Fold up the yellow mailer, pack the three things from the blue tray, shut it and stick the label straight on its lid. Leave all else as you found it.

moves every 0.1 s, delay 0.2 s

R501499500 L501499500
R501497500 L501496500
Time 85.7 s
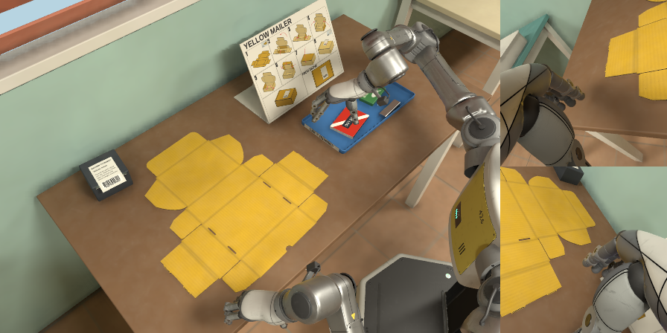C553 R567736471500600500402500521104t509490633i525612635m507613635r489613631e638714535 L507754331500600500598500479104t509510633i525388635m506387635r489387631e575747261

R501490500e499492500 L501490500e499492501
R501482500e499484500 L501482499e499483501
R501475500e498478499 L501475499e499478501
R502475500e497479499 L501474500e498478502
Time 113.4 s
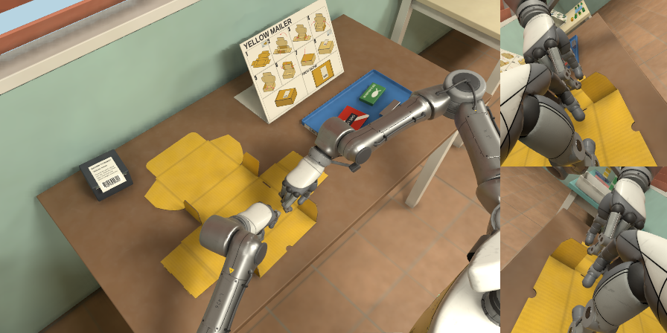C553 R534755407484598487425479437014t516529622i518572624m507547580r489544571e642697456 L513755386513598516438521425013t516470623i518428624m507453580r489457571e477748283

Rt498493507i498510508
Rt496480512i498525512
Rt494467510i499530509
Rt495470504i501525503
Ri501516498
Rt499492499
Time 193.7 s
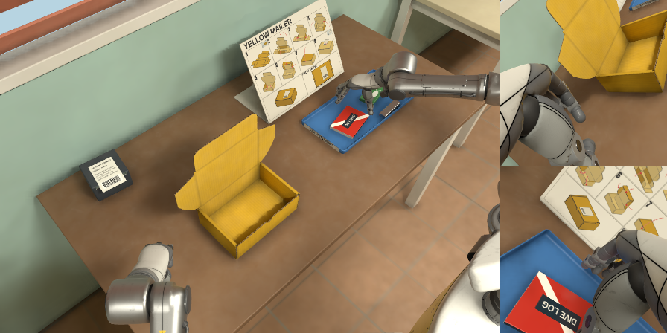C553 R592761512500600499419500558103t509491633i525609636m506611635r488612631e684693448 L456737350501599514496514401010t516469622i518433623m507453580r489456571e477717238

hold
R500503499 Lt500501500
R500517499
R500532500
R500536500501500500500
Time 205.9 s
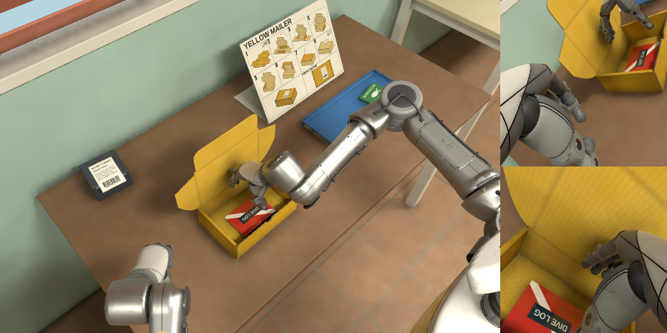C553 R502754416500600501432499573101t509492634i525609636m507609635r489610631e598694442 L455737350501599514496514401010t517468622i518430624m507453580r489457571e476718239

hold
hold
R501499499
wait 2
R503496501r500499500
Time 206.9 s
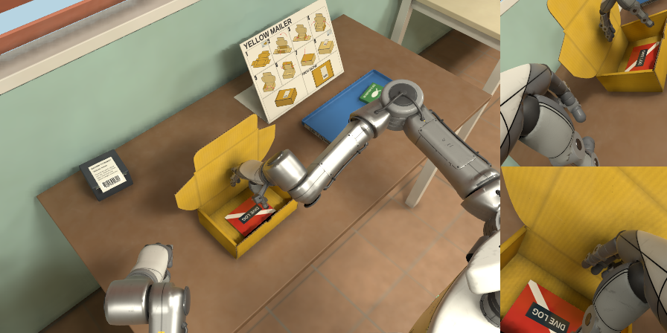C553 R503749418500600501432499573097t509494634i525607636m507608635r489607631e601689443 L455737350501599514496514401010t517468622i518430624m507453580r489457571e476718239

R541471531499499500500t502510500i500496500m500495500r500494500e548485516
R542473532499498500500t501504500i500496500m500495500r500495500e549487513
R542473532t501503500i500497500m500497500e550486510
R542473531500499499500t500505500i500496500
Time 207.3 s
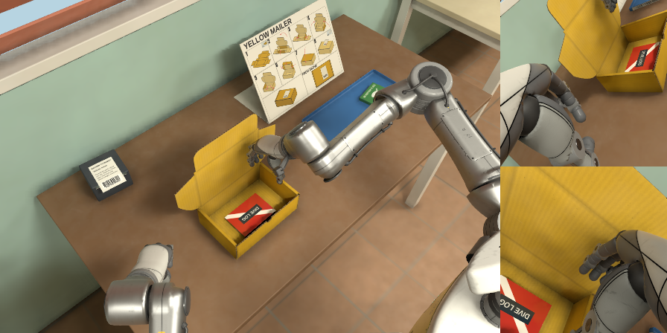C553 R518735428499600500431499572075t511506634i525597636m506597635r489596631e621682449 L455737350501599514496514401010t517468622i518430624m507453580r489457571e476718239

R542472532500499499500t500501500i500501500m500499500
R541473533t500502500i500499500m500499500
R537475536500499500500t500499500
R531477541500498500500i500499500
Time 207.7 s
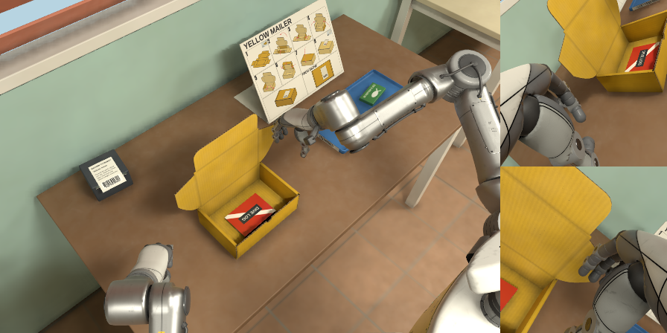C553 R535724442500600500429500571069t512509634i525595636m506594635r489594631e642677451 L455737350501599514496514401010t517468622i518430624m507453580r489457571e476718239

R518481548e522496498
R505486553500499499500
R491492554
R483497553500499500500
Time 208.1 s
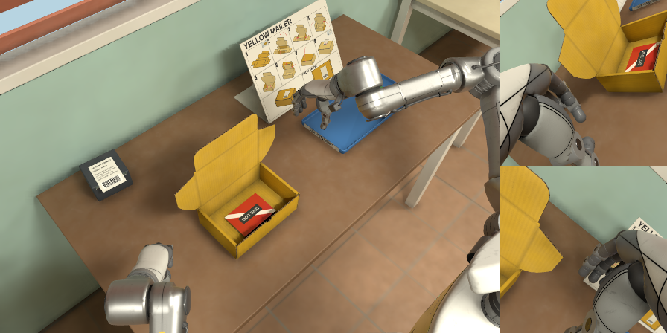C553 R545716460500600500428500569069t512509634i525594636m506594635r489594631e653675451 L455737350501599514496514401010t517468622i518430624m507453580r489457571e476718239

R479499553501499501500
R479500552501499501500e467508502
R478499552e461507500
R478499552502499501500e458507498
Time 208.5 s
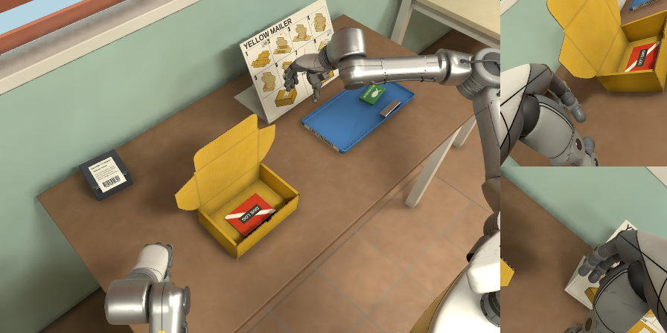C553 R539714480501600499427501568069t512509634i525594636m506593635r489594631e646678452 L455737350501599514496514401010t517468622i518430624m507453580r489457571e476718239

R479500552e452507496
R482501553502499501500
R495505552
R511510549502499500500
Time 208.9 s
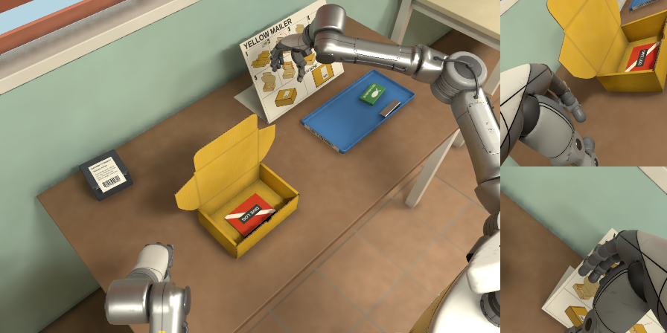C553 R529714505500600499425501566069t512509634i525594636m506593635r489594631e624681450 L455737350500599514496514401010t517468622i518430624m507453580r489457571e477718239

R530514539502499500500
R544516527
R553517519501499501500
R555518515e546508511
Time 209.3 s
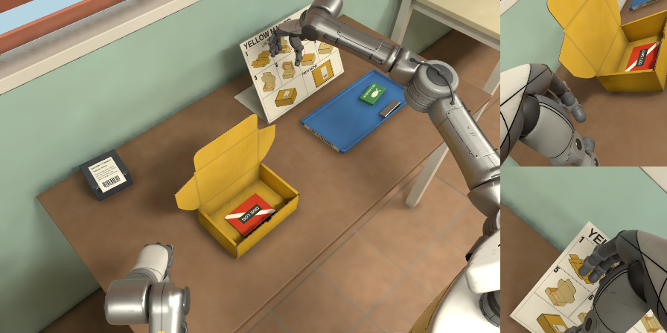C553 R533718522501600499424501565069t512509634i525594636m506593635r489594631e618684449 L455737350501599514496514401010t517468622i518430624m507453580r489457571e477718238

R554518514500499500500
R553518513500499500500
R553518513500498500500
R554517513
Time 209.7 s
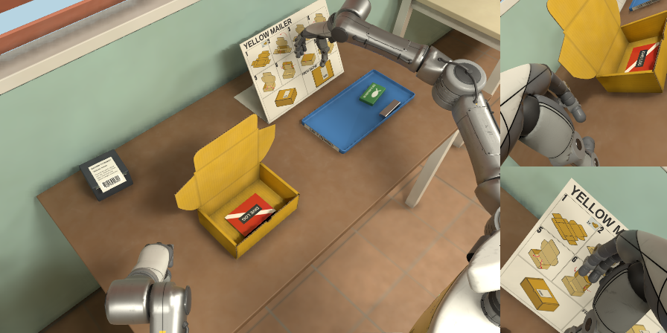C553 R555725530500600501423500564069t512509634i525594636m506593635r489594631e639688454 L456737350501599514496514401010t517468622i518430624m507453580r489457571e477718238

R554517513499499500500
R554517513499499500500e526505499
R553517513
R553516513500499500500
